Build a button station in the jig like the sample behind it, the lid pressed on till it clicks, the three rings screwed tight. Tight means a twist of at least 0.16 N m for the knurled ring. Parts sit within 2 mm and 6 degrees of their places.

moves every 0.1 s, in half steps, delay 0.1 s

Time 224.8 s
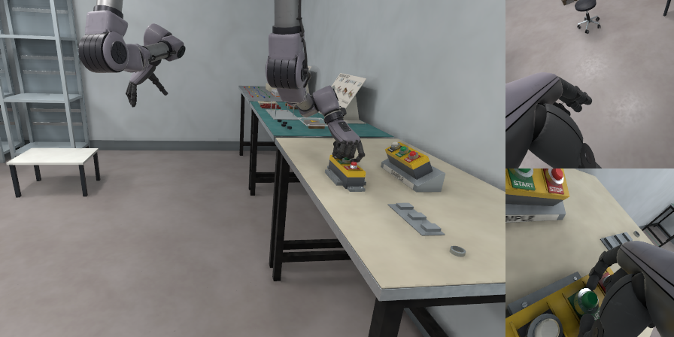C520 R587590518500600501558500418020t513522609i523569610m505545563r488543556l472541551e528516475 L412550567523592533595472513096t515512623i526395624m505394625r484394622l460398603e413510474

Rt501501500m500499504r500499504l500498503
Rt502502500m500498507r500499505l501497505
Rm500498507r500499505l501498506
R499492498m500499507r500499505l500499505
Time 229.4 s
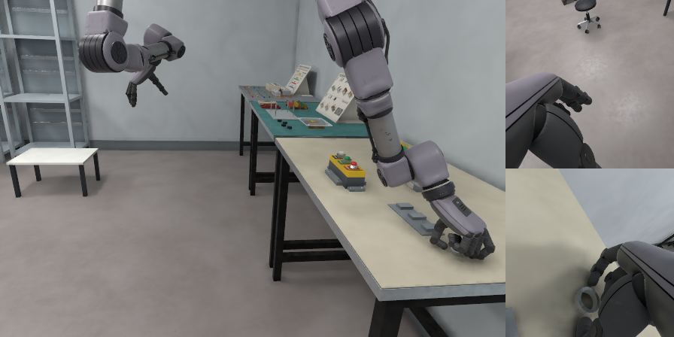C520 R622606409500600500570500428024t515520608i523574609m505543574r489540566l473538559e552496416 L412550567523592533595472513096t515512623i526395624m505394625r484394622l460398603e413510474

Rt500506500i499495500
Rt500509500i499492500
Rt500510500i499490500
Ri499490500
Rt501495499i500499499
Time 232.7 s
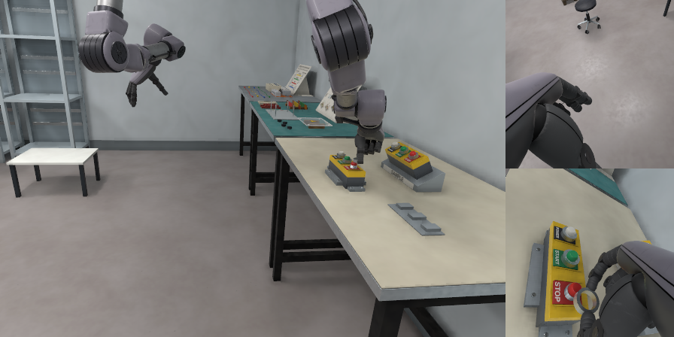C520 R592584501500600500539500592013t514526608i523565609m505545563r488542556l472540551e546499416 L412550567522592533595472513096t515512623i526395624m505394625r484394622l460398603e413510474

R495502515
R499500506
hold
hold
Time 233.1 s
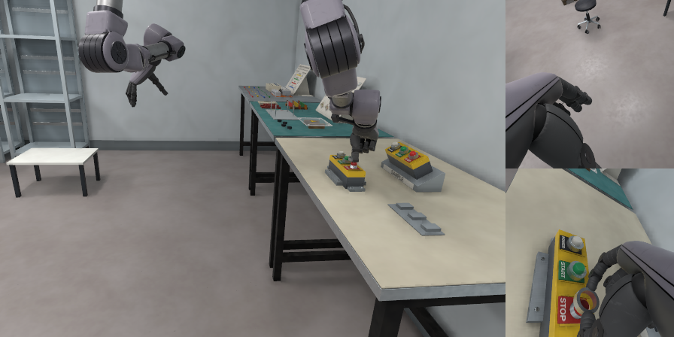C520 R591585505500600500537500593013t514526608i523565609m505545563r488542556l472540551e544502420 L412550567523592533595472513096t515512623i526395624m505394625r484394622l460398603e413510474

hold
R502504499t503506498i500492497r500501500
R503508498
R503512498501500502500
R502512499
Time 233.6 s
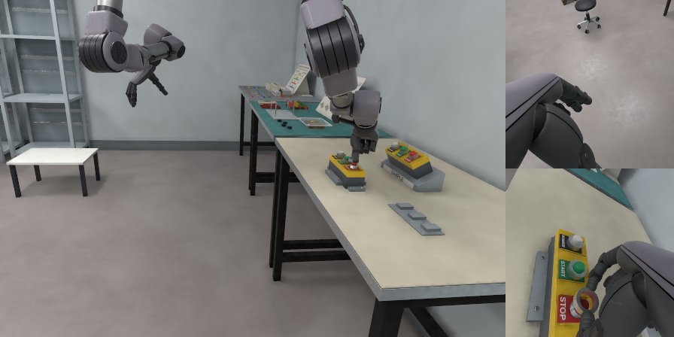C520 R591586505500600500537500593014t515526608i522564609m505545563r488543556l472540551e544502420 L412550567523592533595472513096t515512623i526395624m505394625r484394622l460398603e413510474

R500510500
R499512498
R499512498
R500510500
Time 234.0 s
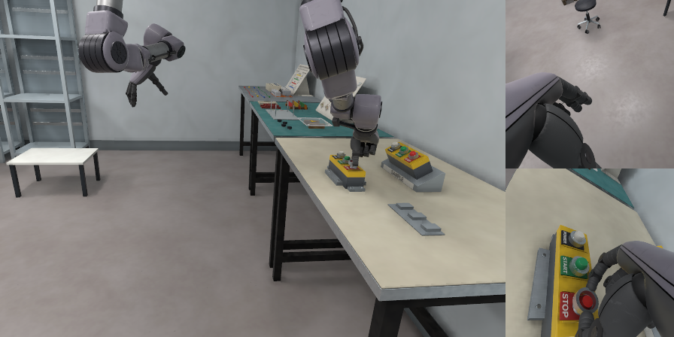C520 R591588504499600500537500593014t516526608i522564609m505545563r488543556l472540551e543503422 L412550567523592533595472513096t515512623i526395624m505394625r484394622l460398603e413510474

R500512500
R500510500
R499500498
hold
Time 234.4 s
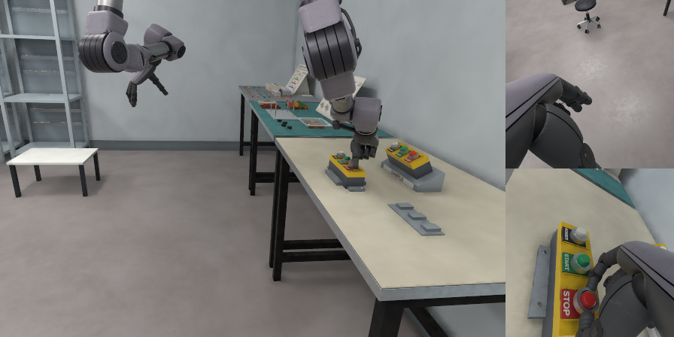C520 R591590505500600500537500593014t515526608i522564609m505545563r488543556l472540551e543504422 L413550567523592533595472513096t515512623i526395624m505394625r484394622l460398603e413510474

hold
R498500501
hold
hold
R497500499500518500500
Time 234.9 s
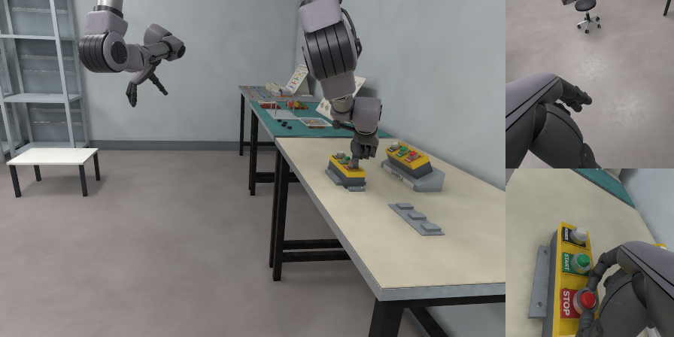C520 R591590505499600500537500593014t515526608i522564610m505545563r488543556l472540551e543504422 L412550567523592533595472513096t515512623i526395624m505394625r484394622l460398603e413510474

R496500498499538498500
R495502496499558498500
R495502496499574498500
R495502496500582500500
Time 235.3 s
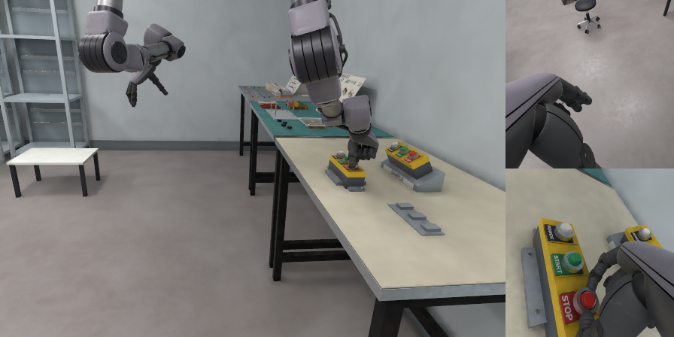C520 R591590504500600500564500577014t515526608i522565610m505545563r488543556l472540551e537506424 L412550567523592533595472513096t515512623i526395624m505394625r484394622l460398603e413510474

R493502497500584500500
R494502499499584498500
R494502499499584498500
R494500499499582498500
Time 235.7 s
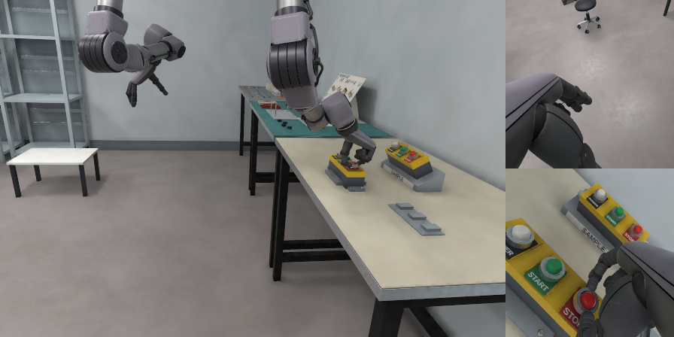C520 R590590503500600500598500519013t515526608i522564610m505545563r488543556l472540551e525512434 L412550567523592533595472513096t515512623i526395624m505394625r484394622l460398603e413510474

R494500499497584499500
R496502500497584499500
R495500503498586501500
R495500503500584500500
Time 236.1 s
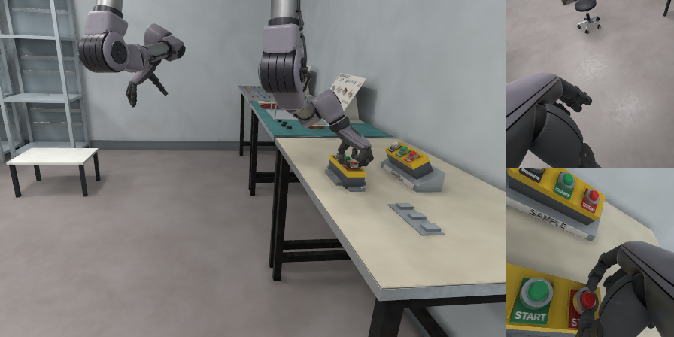C520 R590590503500600501591501458013t515526608i522564610m505545563r488543556l472540551e523516449 L412550567523592533595472513096t515512623i526395624m505394625r484394622l460398603e413510474

R497500502498582501500
R495500503498584501500
R498500504497576499500
R499500503497550499500
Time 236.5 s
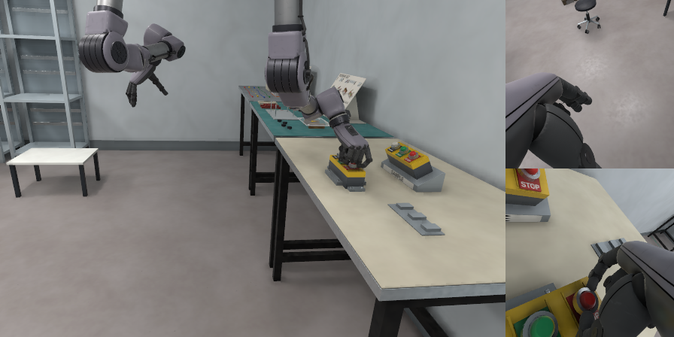C520 R589590504501600501551500414013t515526608i522564609m505545563r488543556l472540551e529516463 L412550567523592533595472513096t515512623i526395624m505394625r484394622l460398603e413510474

R500500500498518501500t501506498
R500500500
hold
hold
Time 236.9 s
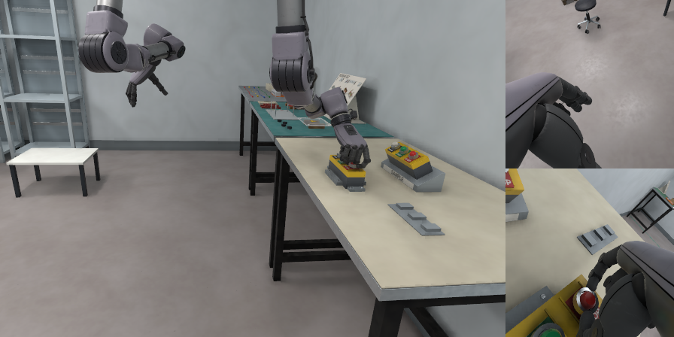C520 R589590504500600500545500410013t515526608i522564609m505545563r488543556l472540551e530516465 L412550567523592533595472513096t515512623i526395624m505394625r484394622l460398603e413510474

hold
R500500500500492500500t501503499i500496498
R500500500500478500500t501500500i500499500
R502500499500440500500t500499500i500501500
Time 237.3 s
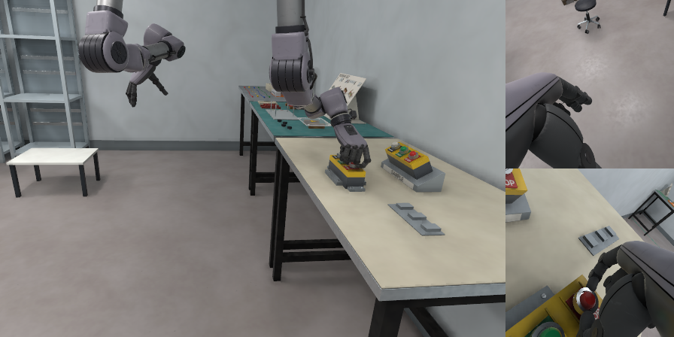C520 R589590504500600500548500412014t515526608i522565610m505545563r488543556l472540551e530516464 L412550567523592533595472513096t515512623i526395624m505394625r484394622l460398603e413510474

R503500498501402502500
R503502498500382500500t499498500i500501500
R504500500502380499500t500498500
R506500501502380499500t500496500i500503500
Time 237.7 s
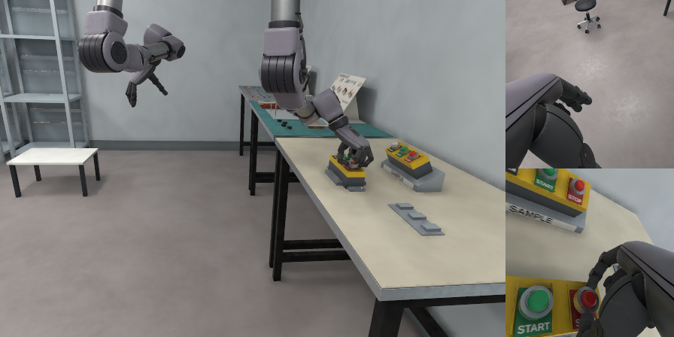C520 R589590503499600499594500465016t515524608i523567610m505544563r488543556l472540551e524516450 L412550567523592533595472513096t515512623i526395624m505394625r484394622l460398603e413510474

R504500500502378499500t500498500
R503498501503384501500i500502499
R504498502503388501500t500501500m500499503r500499503l500499502
R505498504503400501500
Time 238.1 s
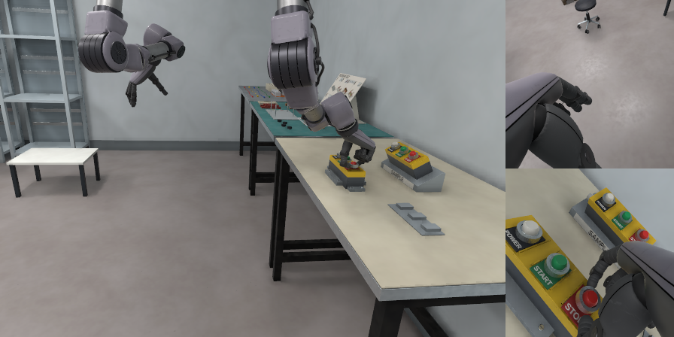C520 R590590504500600499587501550020t515522608i523569610m505544563r488543556l472540551e527510431 L412550567523592533595472513096t515512623i526395624m505394625r484394622l460398603e413510474

R504498502503412501500
R502498503503418501500m500500503r500499502l500500502
R502498503503446501500t501501500m500500505r500498504l500499504
Rm500500506r500499505l500499505
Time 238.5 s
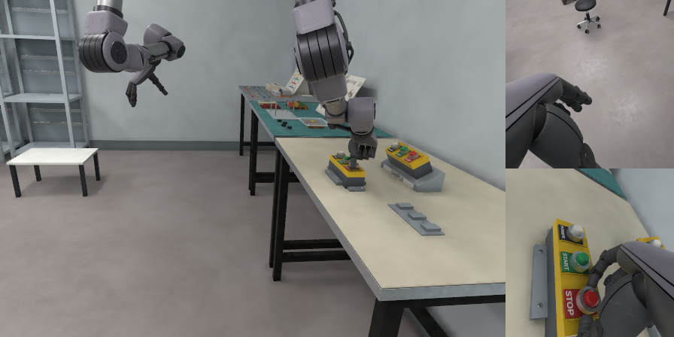C520 R591590504501600500540500591019t515522608i523569609m505543567r488542560l473539554e540505423 L412550567523592533595472513096t515512623i526395624m505394625r484394622l460398603e413510474

Rm500500505r500499505
R498500501m500500503l500500502
Rt500501500i500499500m500500502r500500502l500500502
R500500500499502503500t500504500i500496500r500500501
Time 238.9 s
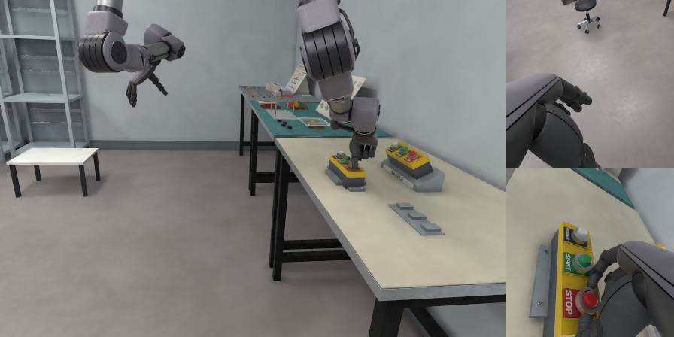C520 R591590505501600500537500593018t516523608i523569609m505543573r489540565l473538558e542504422 L412550567523592533595472513096t515512623i526395624m505394625r484394622l460398603e413510474

R500500500499504503500t500508500i499492500m500500501
R502500499500512500500t500509500i500496500
R502500499500524500500t500499499i500500499
R499502498498540501500t501502498i500497498m500500498r500500498l500500498
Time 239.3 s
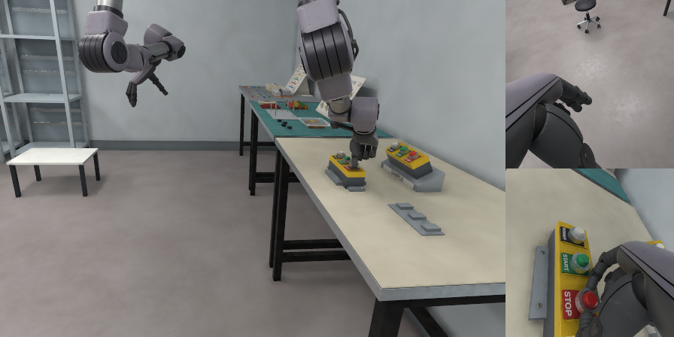C520 R591590504500600500543500590013t515527609i523567610m505543574r489540566l473538560e542504422 L412550567523592533595472513096t515512623i526395624m505394625r484394622l460398603e413510474

R501502497500554500500t501504497i499493496m500500497r500500497
R498500497500570500500t501506498i499493497m500500497l500500497
R496500498500582500500t501508498i499492498m500500497r500500497
R496500498499588498500i499492498m500500497r500500497l500500498
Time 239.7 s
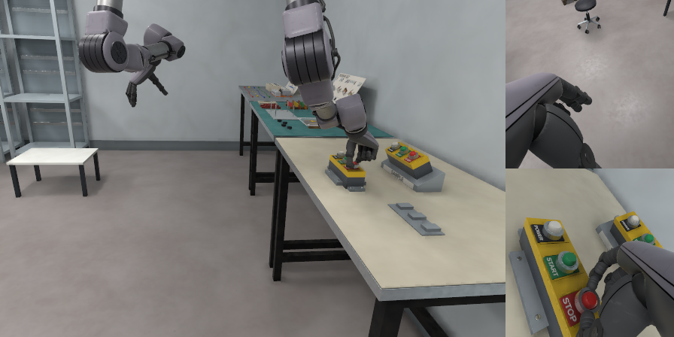C520 R591590504498600500582501557013t515527608i523565609m505543571r489540563l473538557e531508427 L412550567523592533595472513096t515512623i526395624m505394625r484394622l460398603e413510474

R498500497499588498500m500500497l500500498
R496502498499588498500m500500497r500500497l500500498
R496502498499588498500t502508497m500500497l500500498
R494500499498588501500
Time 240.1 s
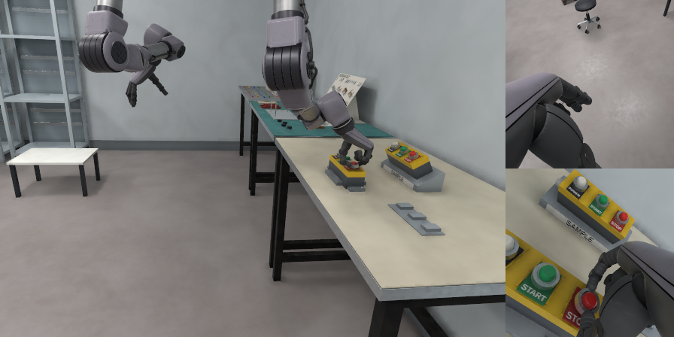C520 R590590504500600501600500495012t514527608i523565609m505543567r489540559l473538555e524513439 L412550567523592533595472513096t515512623i526395624m505394625r484394622l460398603e413510474

R496500500498588501500m500500497r500501498l500501498
R496502500498588501500
R496502500498588501500
R496500500498588501500i499492496m500501499r500501499l500501498
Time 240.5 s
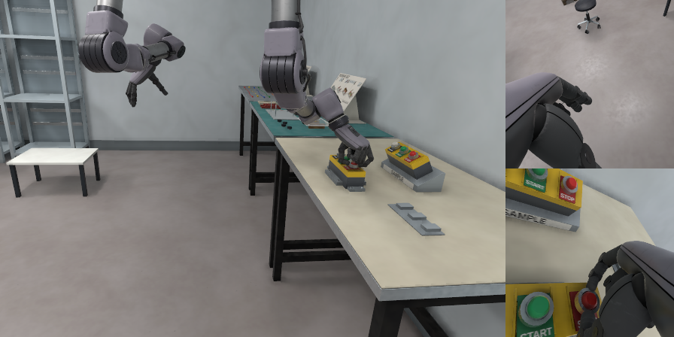C520 R589590504500600502577501436012t514527608i523565610m505543564r488541557l473539553e525516455 L412550567523592533595472513096t515512623i526395624m505394625r484394622l460398603e413510474

R497500502497586502500
R498500501497556502500
Rm500501499r500501499l500501499
R498500497498504501500
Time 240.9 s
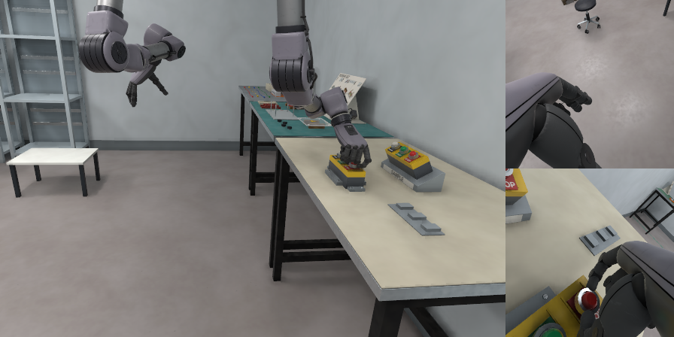C520 R589590504501600501545501411013t514527608i523565609m505544563r488542557l472539551e530516464 L412550567523592533595472513096t515512623i526395624m505394625r484394622l460398603e413510474

hold
R500500500t502506498i499494497
R500500500500494500500t501502499i500497499
R500500500500482500500t500499500i500501500
R502500499500444500500
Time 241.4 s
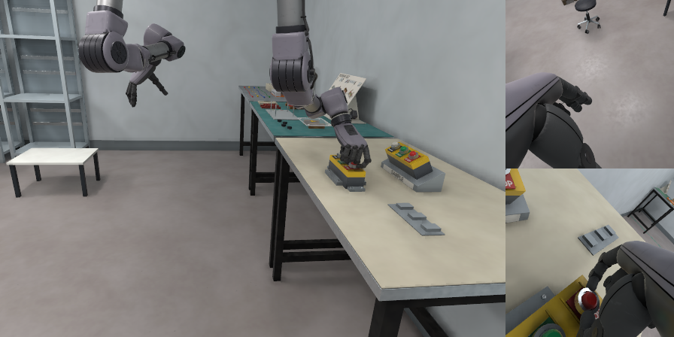C520 R589590504501600501546500411014t515526608i523565609m505545562r488543556l472540550e530516464 L412550567523592533595472513096t515512623i526395624m505394625r484394622l460398603e413510474

R503500498500404500500t500499500i500501500
R503502493500384500500t500499500i500501500
R504502495500380500500t499497500i500502500
R506500498502378499500
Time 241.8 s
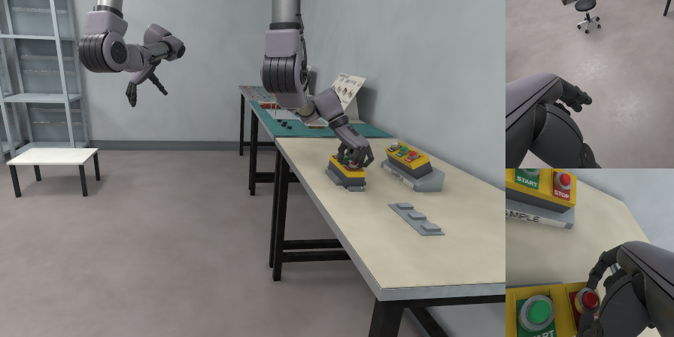C520 R590590503499600500593501462016t515525608i523567610m505545562r488543556l472540550e523515446 L412550567523592533595472513096t515512623i526395624m505394625r484394622l460398603e413510474

R506498501503378501500
R504498502503384501500t501500500i500501500m500499504r500498504l500498503
R504498502503388501500m500499506r500497506l501497505
R502498503503398501500r500498508l501498506
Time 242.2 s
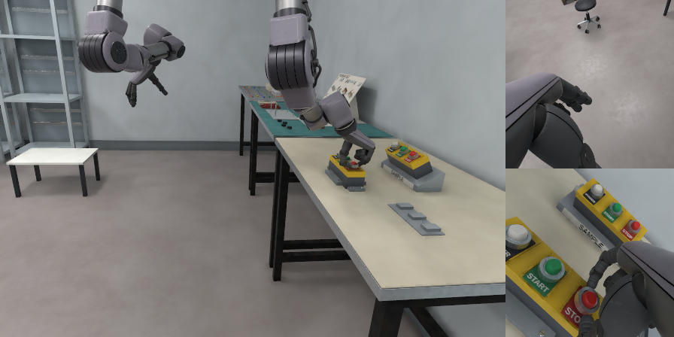C520 R590590504499600499593501537019t514522608i523569610m505545563r488542556l472540551e527510431 L412550567523592533595472513096t515512623i526395624m505394625r484394622l460398603e413510474

R502498503503408501500m500500506l500499505
R503498505503418501500m500500506r500500504l500500504
R502496503503442501500
R501496502503472501500
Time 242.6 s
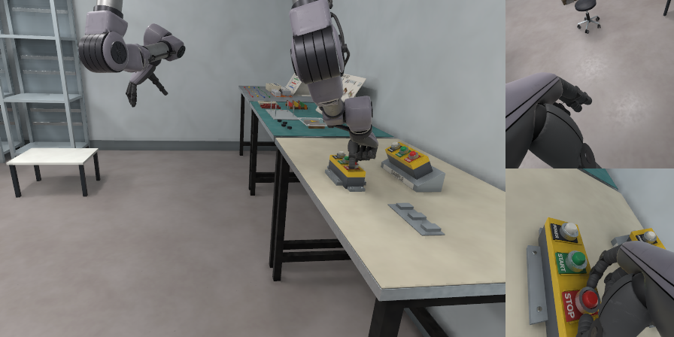C520 R591590505500600499543501590019t515523608i523569610m505544572r489540565l473537558e542504423 L412550567523592533595472513096t515512623i526395624m505394625r484394622l460398603e413510474

Rr500500501l500500501
hold
Rt500501500i500499500
R502500499498502501500t501504500i500496500
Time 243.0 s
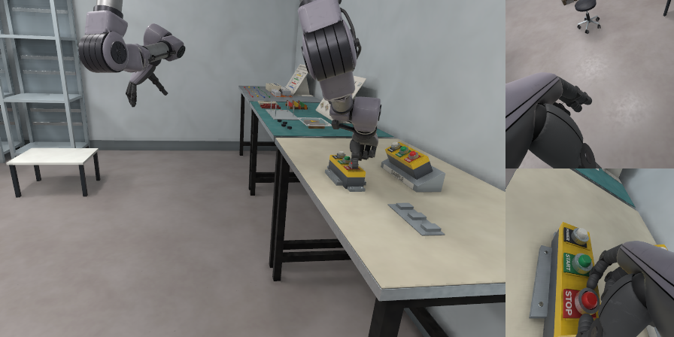C520 R591590505500600500537500593019t515523608i523569610m505544574r489540566l473537559e543504422 L412550567523592533595472513096t515512623i526395624m505394625r484394622l460398603e413510474

R500502500498504501500t500508500i499495500
R501502502500512500500t500509500i499495500
R500500500500522500500t500499500i500499499
R499500498500536500500t501501498i500496497m500499499r500500498l500500499
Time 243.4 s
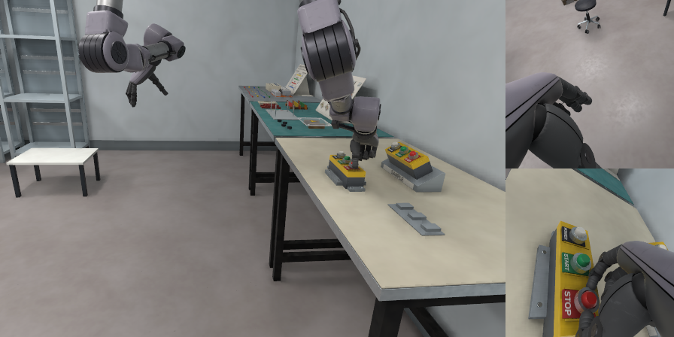C520 R591590505499600500541501591013t515527609i523566610m505544574r489540566l473537560e542504423 L412550567523592533595472513096t515512623i526395624m505394625r484394622l460398603e413510474

R499502498500550500500t502504497i500492496m500500497r500500497l500500497
R499502498500568500500t502507497
R498502497499580498500t501508498i499492498m500500497r500500497
R496502498499586498500m500500497r500500497l500500498
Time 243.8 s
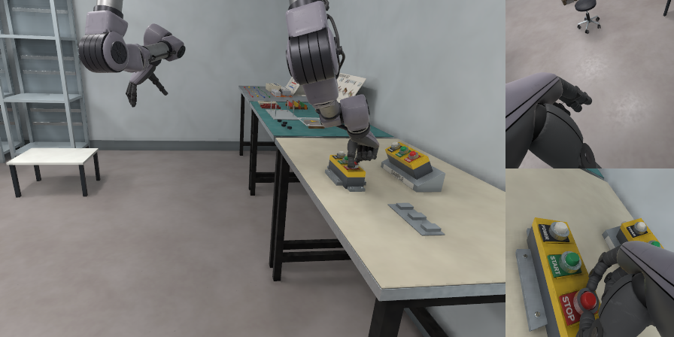C520 R591590504498600500575501566013t515526608i523565609m505544571r489540563l473537557e532508427 L412550567523592533595472513096t515512623i526395624m505394625r484394622l460398603e413510474

R496502498499590498500t502508498m500500497l500500498
R496502498499590498500m500500497r500500497l500500498
R494502499499590498500m500500497l500500498
R496502500500590500500
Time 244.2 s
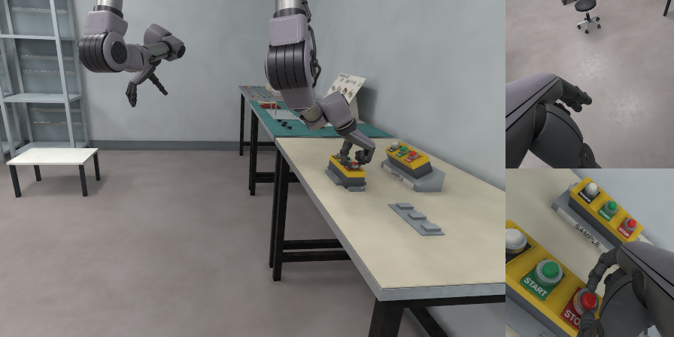C520 R590590504499600501600501507013t515526608i522564609m505544567r489540560l473537555e524513439 L412550567523592533595472513096t515512623i526395624m505394625r484394622l460398603e413510474

R496502500498588501500i499492497m500500497r500501498l500501498
R496502500498588501500
R497502502498590501500
R497502502498588501500t502509497m500501498r500501498l500501499
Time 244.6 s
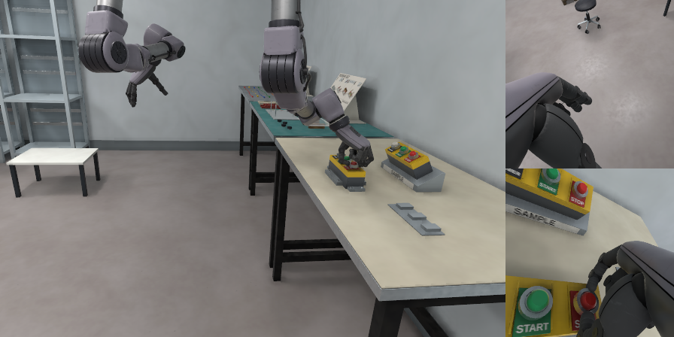C520 R590590504500600502583501444013t515526608i522564609m505544564r488541557l473538553e525516454 L412550567523592533595472513096t515512623i526395624m505394625r484394622l460398603e413510474

R497502502498586501500
R497502502497564502500
R498502501497528502500t503508497r500501500l500501499
hold
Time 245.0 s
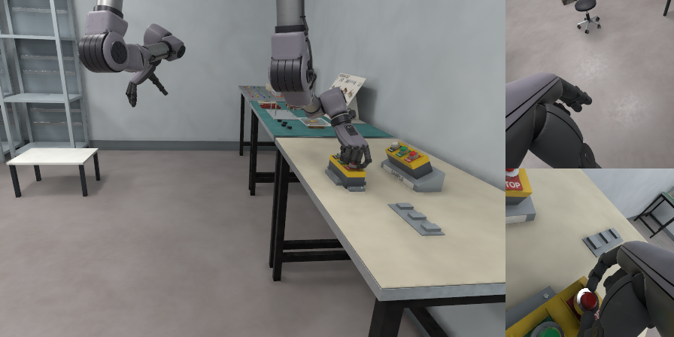C520 R589590504501600501545501411013t514526608i522564610m505545562r488542556l472539552e531516464 L412550567523592533595472513096t515512623i526395624m505394625r484394622l460398603e413510474

hold
R500502500500494500500i499493497
R500502500500478500500t501503499i500497499
R502504499501440502500t499500500i500499500
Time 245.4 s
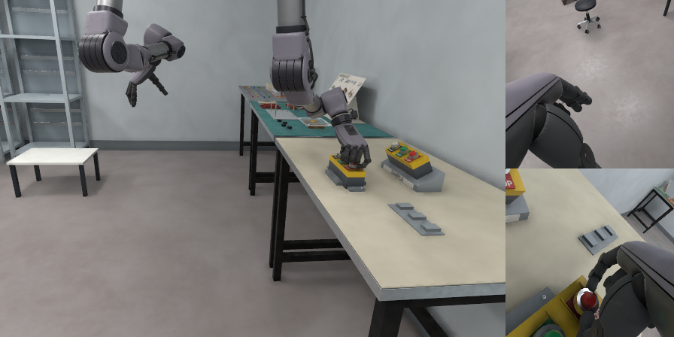C520 R589590504501600501546500411013t515526608i522564610m505545562r488543556l472540551e530516464 L412550567523592533595472513096t515512623i526395624m505394625r484394622l460398603e413510474

R503502498501402502500t499499500i500501500
R505502497500382500500t500499500
R505502497500378500500t500498500i500501500
R506500498502376499500t500498500i500502500
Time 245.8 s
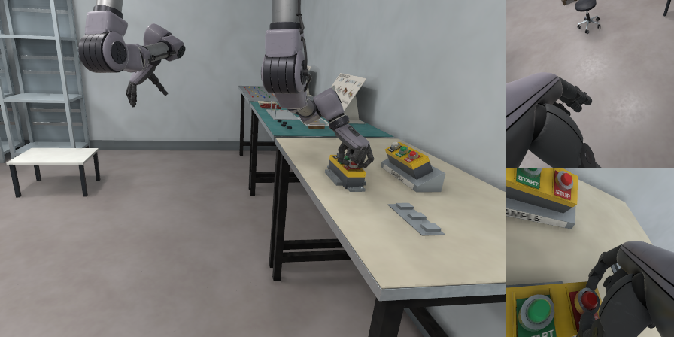C520 R590590504499600500588501453015t515525608i523566610m505545562r488543556l472540551e524516451 L412550567523592533595472513096t515512623i526395624m505394625r484394622l460398603e413510474

R504500500502378499500t499496500i500503500
R504498502502384499500t500497500
R504498502503390501500t500499500m500499502r500499502l500499502
R504498502503402501500t501501500m500499507r500499505l500499504
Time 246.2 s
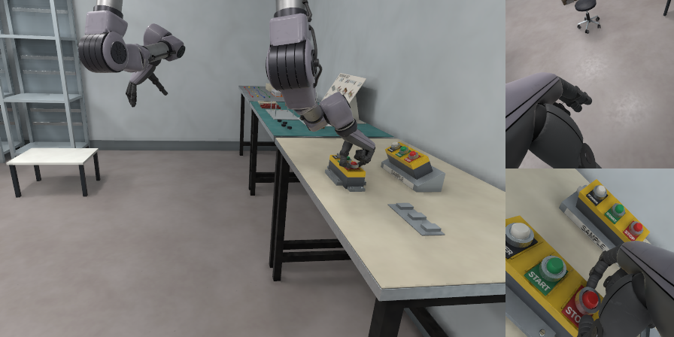C520 R591590504499600499592501540021t514521608i523569610m505545562r488543556l472540551e528510431 L412550567523592533595472513096t515512623i526395624m505394625r484394622l460398603e413510474

R502498503503408501500t501502500m500498507r500497507l501498505
R502498506503418501500m500499507r500498506l500498505
R502498503503442501500m500500505r500499505l500499504
Rm500501504l500500503
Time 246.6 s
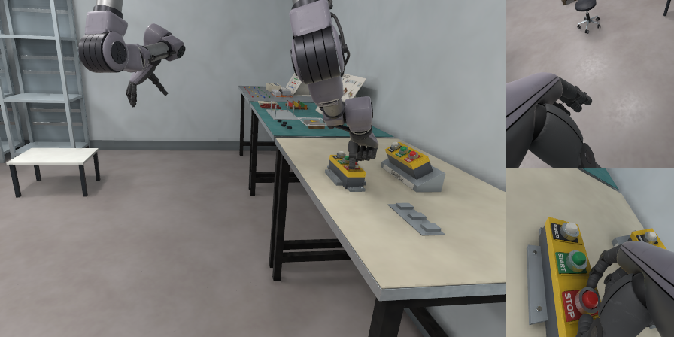C520 R591590505500600499547501588019t515523608i523569610m505543570r489540563l473538556e540505424 L412550567523592533595472513096t515512623i526395624m505394625r484394622l460398603e413510474

R497498499501494502500
R497500499r500500501
Rm500500501
hold
